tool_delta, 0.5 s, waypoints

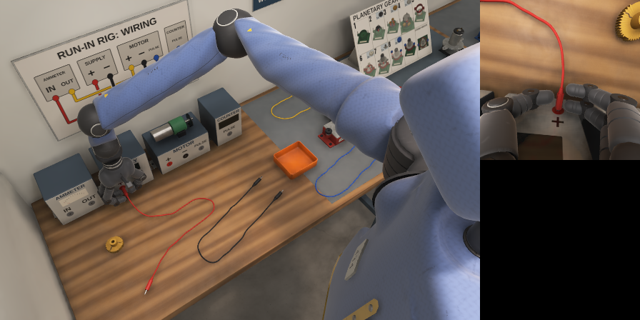R -407 1106 731, -4 100 3, -79 -1 -61, 17, tips 0 -21 159, 15 19 160, -15 18 160. Base. Camera 1142, -2 79 62, 100 3 0

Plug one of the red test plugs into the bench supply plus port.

R503499502500500500490t500507499i500496500m500496500 B500500500
